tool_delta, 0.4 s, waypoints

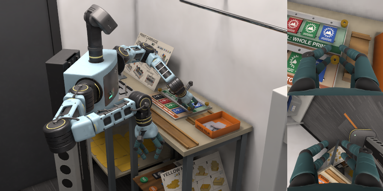R 14 827 1189, 17 98 -4, -96 17 23, 30, tips 19 -23 131, 19 23 131, -19 23 131, -19 -23 131. L 246 978 1862, 44 78 44, 71 0 -71, 16, tips 19 17 131, 19 -16 131, -19 -17 131, -19 17 131. Base. Camera 1018, -1 44 90, 100 2 0

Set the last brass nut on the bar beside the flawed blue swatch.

R500500500500500500501t500500500i500501501m500500500r500499499 L498504501472500536501t500500499i500500500m500517493r500485494 B500500500
